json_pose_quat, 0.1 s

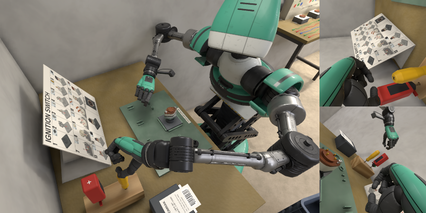R 521 -94 111, 51 32 -80, 38 75 55, 2, tips 17 34 107, 18 59 108, 6 43 74, -10 40 66, -21 39 59. L 746 181 244, 77 -5 -64, 6 100 -1, 3, tips 18 -34 107, 18 -60 108, 6 -43 74, -10 -40 66, -21 -39 60. Base. Camera 749 439 745, -34 -58 -74, -87 50 0
{"right": {"position": [0.521, -0.094, 0.111], "rotation": [0.212, 0.264, 0.910, 0.239], "gripper": 0.002, "thumb": [0.017, 0.034, 0.107], "index": [0.018, 0.059, 0.108], "middle": [0.006, 0.043, 0.074], "ring": [-0.010, 0.040, 0.066], "little": [-0.021, 0.039, 0.059]}, "left": {"position": [0.746, 0.181, 0.244], "rotation": [0.425, 0.024, 0.905, -0.015], "gripper": 0.003, "thumb": [0.018, -0.034, 0.107], "index": [0.018, -0.060, 0.108], "middle": [0.006, -0.043, 0.074], "ring": [-0.010, -0.040, 0.066], "little": [-0.021, -0.039, 0.060]}, "base": [0.000, 0.000, 0.000]}

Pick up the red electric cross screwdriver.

{"right": {"position": [0.513, -0.093, 0.112], "rotation": [0.211, 0.264, 0.910, 0.239], "ring": [-0.010, 0.040, 0.067], "little": [-0.021, 0.039, 0.060]}, "left": {"position": [0.746, 0.181, 0.245], "thumb": [0.018, -0.033, 0.107], "index": [0.018, -0.059, 0.108], "ring": [-0.011, -0.040, 0.066], "little": [-0.021, -0.039, 0.059]}, "base": [0.009, 0.000, 0.000]}
